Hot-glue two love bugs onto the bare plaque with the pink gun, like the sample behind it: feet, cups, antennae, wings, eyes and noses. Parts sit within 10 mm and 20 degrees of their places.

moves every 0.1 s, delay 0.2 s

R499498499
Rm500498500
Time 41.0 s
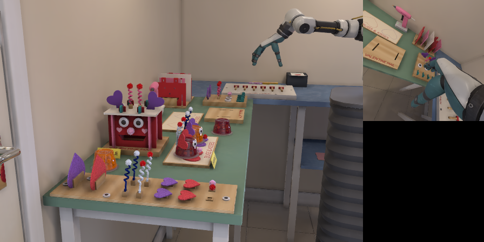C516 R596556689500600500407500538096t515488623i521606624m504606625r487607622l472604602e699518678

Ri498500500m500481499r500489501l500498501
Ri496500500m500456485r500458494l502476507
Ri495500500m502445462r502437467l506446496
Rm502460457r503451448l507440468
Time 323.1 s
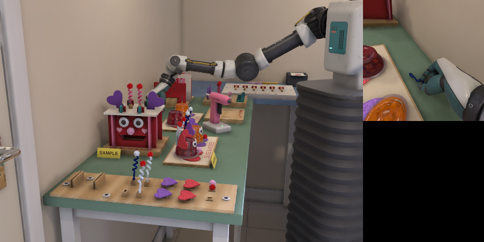C516 R474604654511597477407502462000t515536624i516557625m506544572r490540564l479539557e569556662

R509473516519474523500t500505498i500495498m500500497r500500497l500500498
R511474518524467528500t501505498m500500497l500500498
R513477514528463531500t501507498i501494498m500500497r500501498l500501498
R514480510529462531500t501508498i501493498m500500497r500501498
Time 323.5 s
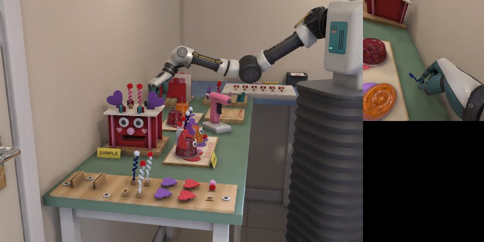C516 R475594659493600495420491440000t515536624i516557625m506544569r490540561l479540555e574559669

R516484503530461531500t501509497i501492497m500500497r500501498l500501498
R517485499530461531500t501510497i501490497m500500497r500501498
R521488490530461530500t502511496i502489496m500501498
R525491484530461530500t502512496i502489496m500501498r500501499l500501499
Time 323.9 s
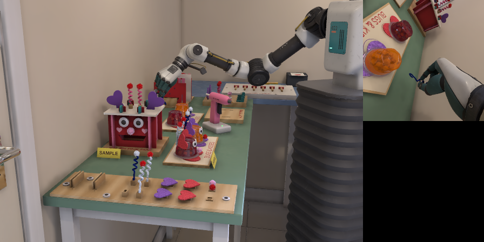C516 R479586664450585517463497407000t515536624i516557625m506544565r490541558l479541552e585564681

R529498476528462529500i502489496r499501499
R529503474525465528500
R525505477519472522500r500501499
R518505483513480515500
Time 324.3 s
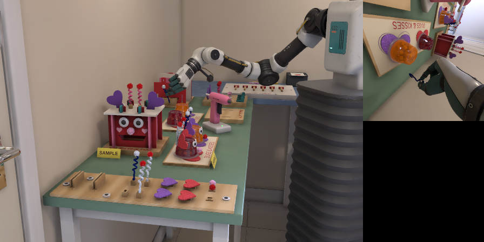C516 R487583657415552509507528404000t516537624i516556625m506545563r490542557l478542551e598566692

R509502490507490508500
Rt501508498i501493498
Rt501504499i501496499m500500501
Rm500499502r500500501l501499501
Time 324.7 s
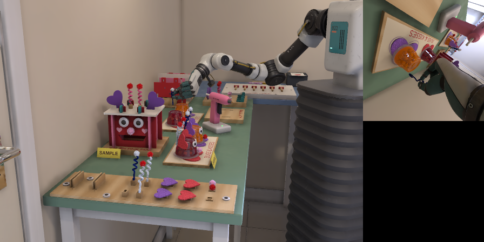C516 R492584651406534495521546414000t516537624i516556625m506545563r490543556l478542551e606567696

Ri500495498r500500502l501499502
Rm500499502
hold
R500499500
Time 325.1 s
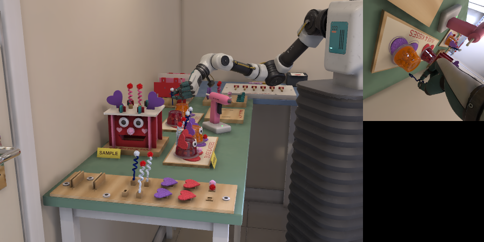C516 R492584651406534495521545414000t516536624i516557625m506544565r490543558l479541553e606567696

hold
R500499499
hold
hold
hold
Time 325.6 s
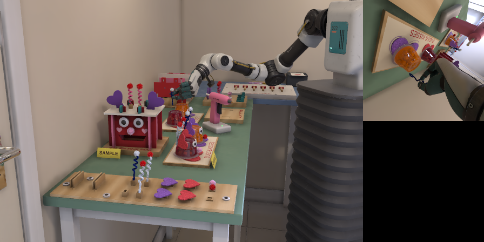C516 R492585651406534495521545413000t516536624i516557625m506544565r490543558l479541553e606567696

R502503500498496499500t500505499i501496499r500499500
R505510501496491498500
R508511502496491499500
R511507501
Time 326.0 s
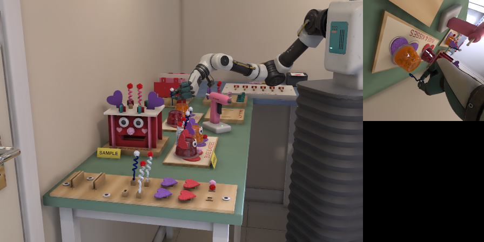C516 R492585651406535494522545413000t516536624i516557625m506544565r490542558l479541553e605567696

R510501499499498500500
hold
hold
hold
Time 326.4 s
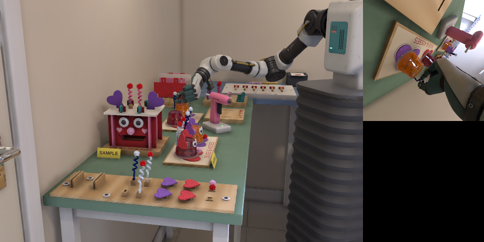C516 R495588651408535485530541414000t515537624i516557625m506544566r490542558l479541553e607562702

hold
hold
hold
hold
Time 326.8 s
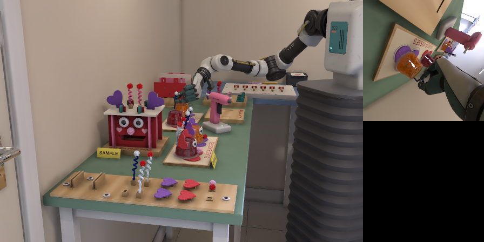C516 R495588651408535484530541414000t515537624i516557625m506544566r490542558l479541553e607562702

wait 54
R501497499
hold
hold
R500497499
hold
hold
Rt500507498i501493498
Rt500508497i501491497m500501499r499501499
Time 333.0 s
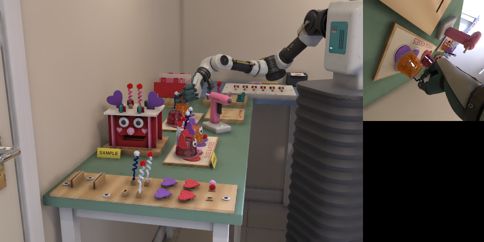C516 R495588651408535484530541414000t516538624i517558625m506544566r490542558l479541553e607562702

Rt500509497i501490497m500501498r499501498l500500499
Rt500510497i501488496
Ri502487495l500501499
Rt500511496m500500499l500501499
Rr500501499
hold
R502498499t500508497i501491497
R502499499t500506498i501493498
Rt500504499i500495499m500500501r500499501l501499501
Rt500503499i500496499m500500502r500499502l501499502
Rt500502500i500497499m500499503r500499503
Rm500499504r500499503l500499503
Ri500498499m500499504r500499503
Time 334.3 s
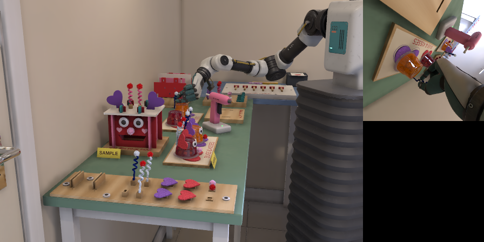C516 R495588651408535484530541414000t515537624i516557626m507545564r490542557l479541552e607562702

Rt500502499m500500502
Rt500501500i500499500m500500499r500500499l500500499
Rt500499500i500501500m500500498
Rt500497500i500503500m500500498
Rt500495500i499505500r500501499l500501499
Rt500493500i499507500m500500502r500500502l501500502
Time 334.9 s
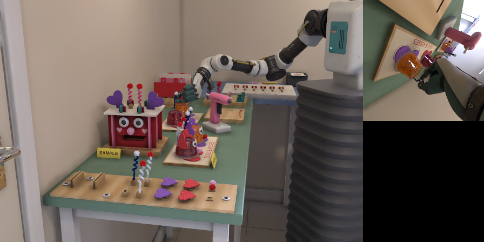C516 R495588651408535484530541414000t515536625i516558626m507544567r490541560l478540554e607562702

Ri499505500l500500503
Rl500500503
Rm500500502r500500502l500500502
Rm500500502r500500502
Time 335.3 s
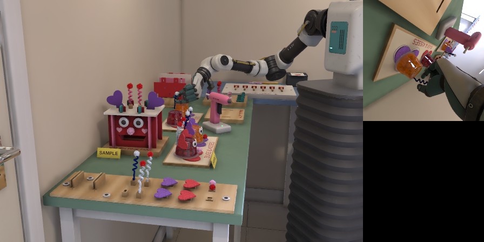C516 R496588651408535484530541414010t515529625i515565626m507544568r490541561l478540556e607562702

Rm500500502r500500502l500500501
Rm499500502r500500502l500500501
Rm499500502r500500502
Rm500500502
Ri500499500m500500502r500499501l501499501
Rm500500502r500499501
R503497500m500500502
R508494501l500499501
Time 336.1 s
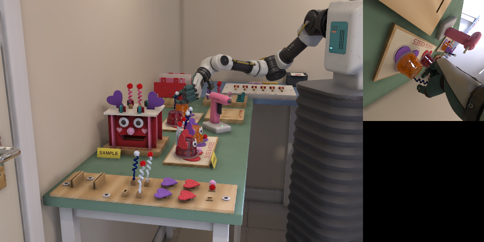C516 R496588651408535484530541414011t515529625i515565626m506543572r490541565l478540558e607562702

R515490502500501500500
R520487503
R522486503
R519488501
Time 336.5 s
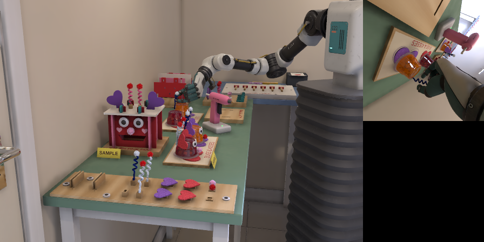C516 R499586652408535485530541414010t515529625i515565626m506543574r490540566l478539560e610555709

R513491499
hold
hold
hold
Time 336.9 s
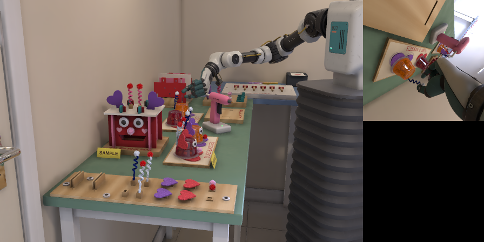C516 R505583653408535485530541414010t515529625i515565626m506543574r490540566l478539560e611542716

hold
R503500500501506499500t500499500i500501500
R506499500502514499500
R507494501501520501500
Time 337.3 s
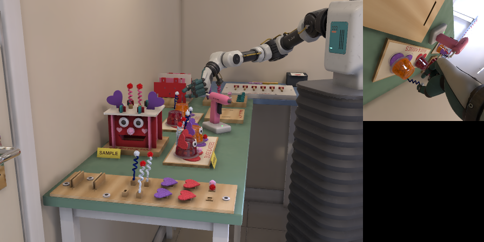C516 R505582653408535485529541414010t515529625i515565626m506543574r490540566l478539560e611542716

R505486501499523504500
R503478503497525507500
R502469504495528510500
R501460506492531514500
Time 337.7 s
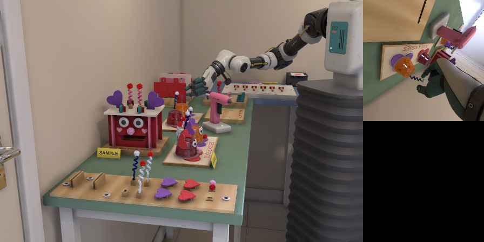C516 R507580655406534509506541409012t515528625i515566626m506543574r490540566l478539560e616551713

R500453506490533515500
R498451503489533515500
R494453496487530510500
R491459488486525506500
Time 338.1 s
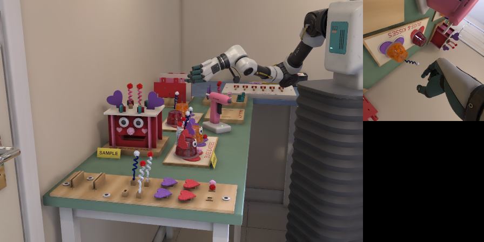C516 R508565659412522543464529411012t515528625i515566626m506543574r490540566l478539560e621569700

R489470486488519502500
R490481488490513501500
R494491493494507500500
hold
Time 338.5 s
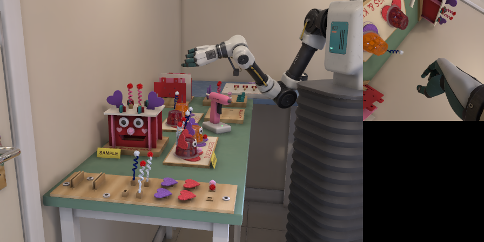C516 R504551656429527565435510424012t515528625i515566626m506543574r490540566l478539560e608586660

hold
hold
hold
hold
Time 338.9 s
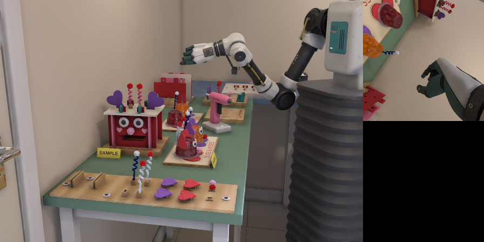C516 R504551655430529566434508426012t515528625i515566626m506543574r490540566l478539560e606586657

hold
R501498498
hold
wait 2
B501501500
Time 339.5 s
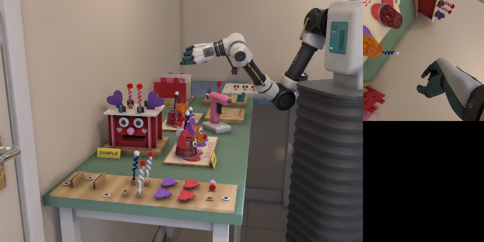C516 R504550655430528566434508426012t515528625i515566626m506543574r490540566l478539560e606586656

B503504501
B505510501
B508516502
B511521503
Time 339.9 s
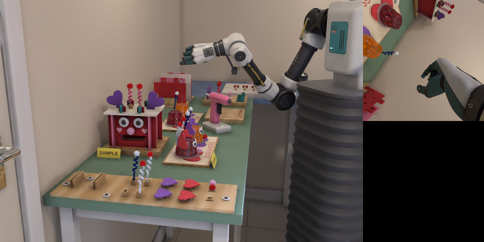C516 R504550654430529565434508425012t515528625i515566626m506543574r490540566l478539560e606586655

B514526504
B517531504
B520535504
B522540505
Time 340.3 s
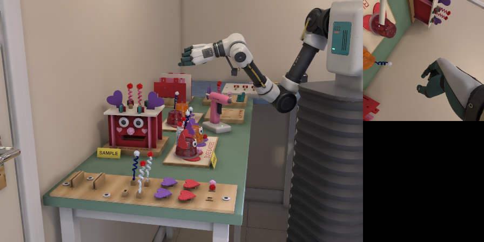C516 R502550642429528565434508425012t515528625i515566626m506543574r490540566l478539560e604587645

B524544506
B526549507
B528553507
B530556507
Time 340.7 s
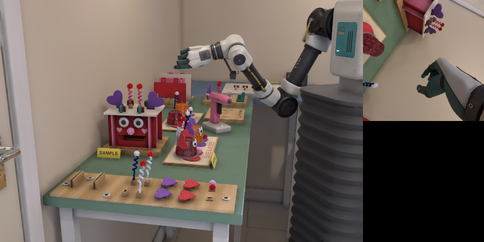C516 R498550621428528564436508424012t515528625i515566626m506543574r490540566l478539560e600587627

B532559508
B533562509
B534564509
B536566509
